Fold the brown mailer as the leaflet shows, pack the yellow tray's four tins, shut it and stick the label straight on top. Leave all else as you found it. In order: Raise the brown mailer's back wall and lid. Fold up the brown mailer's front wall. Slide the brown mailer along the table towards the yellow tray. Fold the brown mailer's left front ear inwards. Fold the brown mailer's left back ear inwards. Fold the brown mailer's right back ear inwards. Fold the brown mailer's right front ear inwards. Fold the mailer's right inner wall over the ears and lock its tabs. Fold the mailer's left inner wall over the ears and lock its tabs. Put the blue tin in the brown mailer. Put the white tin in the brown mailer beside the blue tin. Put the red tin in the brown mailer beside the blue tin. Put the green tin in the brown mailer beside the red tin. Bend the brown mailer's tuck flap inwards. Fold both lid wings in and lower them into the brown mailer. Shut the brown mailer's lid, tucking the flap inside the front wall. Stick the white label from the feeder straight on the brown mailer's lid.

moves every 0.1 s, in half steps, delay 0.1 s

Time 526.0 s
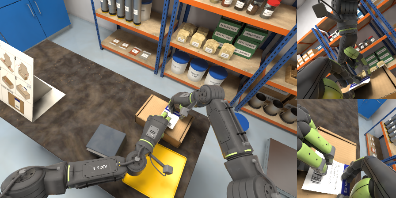C553 R543652346507599489438513577031t515524625i523569625m506570625r490540566l479539560e566602261 L529648333539567563472574439020t515472624i524437625m506436625r490458559l479461553e428624269

L499492496r500501505l500500502
Lt500505500l501500502
L495492493t500503500r500500502
Ri500504501m501502502 L493492488498500501500t500501500r500500502
L489492481l500500502
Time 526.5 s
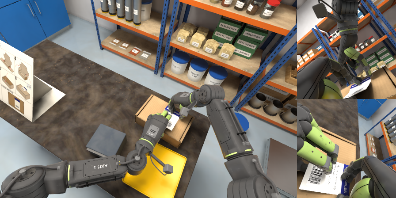C553 R542652346507599489438513577031t515524625i524569625m506570625r490540566l479539560e566602261 L529647333539567563472574439030t515480624i524434625m506435625r490459565l479461557e427624269

L484494478t500494501
Rm500502501 L484496478t500493500e482502504
L484492480t500493500l500500501
Ri500503500 L483470489499500503500
L475450503495502504500
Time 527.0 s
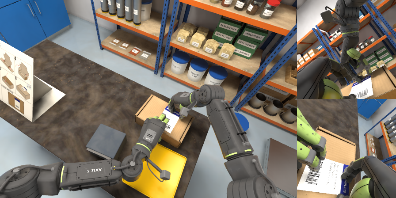C553 R543651346507599490438513577031t515524625i524570626m507570626r490540566l479539560e566602261 L525646328539567563472574438025t515474624i524434625m506435625r490459566l479461559e423625270

R497496491i500502500 L455444527487504511500
R492486484 L433454550478506516500e442434546
R482484475i500499500 L426460561475508518500e438420546
R478488468i500498500m500499499 L426464565476508517500e446420539
R480498467 L428472573480506516500e460426529
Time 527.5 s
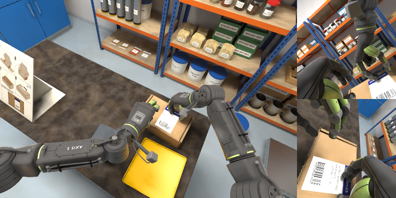C553 R541650344508599489438514577033t515524625i524572626m507572626r490540566l479539560e568602259 L512635337533579551462561431023t515472624i524434625m506435625r490459566l478461559e411612279

R484506474 L433480580483504512500e474432522
R489512483i500499500 L434484588485504512500
R492516490 L437486584484504510500
R496510495 L459490551
R498504494 L486494514
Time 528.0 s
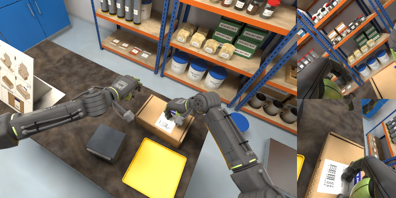C553 R537652338508599489438513577031t515523625i524569625m506570625r490540566l479539560e571604255 L495631358525590536451544424023t515472624i524434625m506435625r490459566l478461559e403594284

R497496491
R492486484i500502500 L501498496
R485482476i500501500
R480486467
R478498468
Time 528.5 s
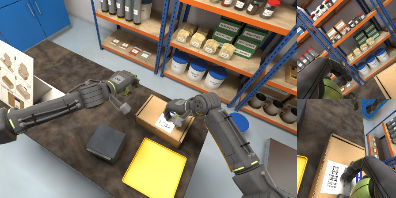C553 R536650336508599489438514577032t515523625i524570625m506570625r490540566l479539560e573603253 L493630360524590535451543424023t515472624i524434625m506435625r490459566l478461559e403592285

R482506475
R488514485
R495516491e501502497
R496510495
hold
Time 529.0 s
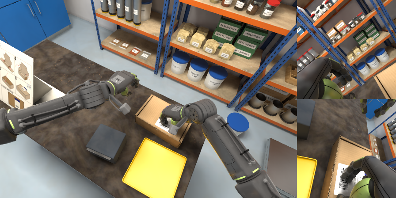C553 R532652330508599489438513577031t515523625i523569625m506570625r490540566l479539560e576604250 L493630360524590535451543424023t515472624i524434625m506435625r490459566l478461559e403592285

hold
R498484494497498499500t500488500i501514500m500514500 L490488484t500513500i500487500m500486500
R502462489t500477500i501529499m500526500 L481478471t500525500i500475500m500475500
R522446479i500525499m500525499 L475472466
R547446464i500512499m500513499 L476474464i500487500
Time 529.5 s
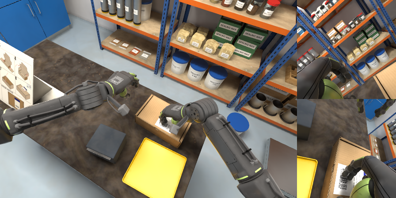C553 R533649330508599488438514577053t515514625i524582626m506582625r490540566l479539560e576603250 L491628358524590535451543424045t515483624i524423625m506423625r490459566l478461559e400592284

R565446455m500502500 L478474463e467484497
R573448448i500498501 L480476467
R575450448 L484484480
R573450448 L493494492498500501500
R573450450i500499500
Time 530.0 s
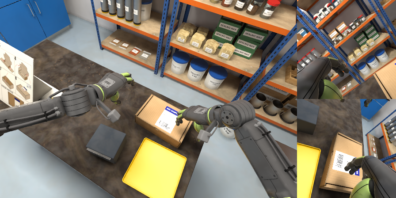C553 R552634317508599489437514577079t515500625i524594626m506594625r490540566l479539560e589594234 L486622350524590535451543424073t515497624i524410625m506410625r490459566l478461559e391589283

R570452451
R542470470
R512488487
hold
hold
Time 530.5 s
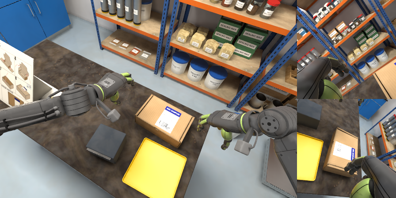C553 R563627309508599489437514577078t515500625i524593625m506594625r490540566l479539560e592590226 L486622349524591535451542424073t515497624i524410625m506410625r490459566l478461559e391589283

hold
hold
hold
L499496496
hold
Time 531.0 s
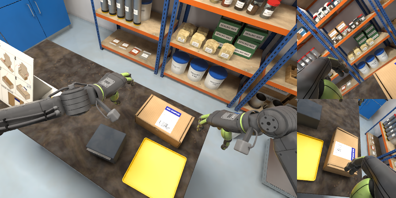C553 R563627309508599488437514577078t515500625i524593625m506594625r490540566l479539560e592590226 L486623350524591535451542424073t515497624i524410625m506410625r490459566l478461559e391589283

hold
hold
hold
hold
hold
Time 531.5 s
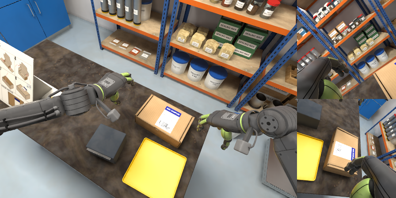C553 R563627309508599488437514577078t515500625i524593625m506594625r490540566l479539560e592590226 L486622350524591535451542424073t515497624i524410625m506410625r490459566l478461559e391589283

done
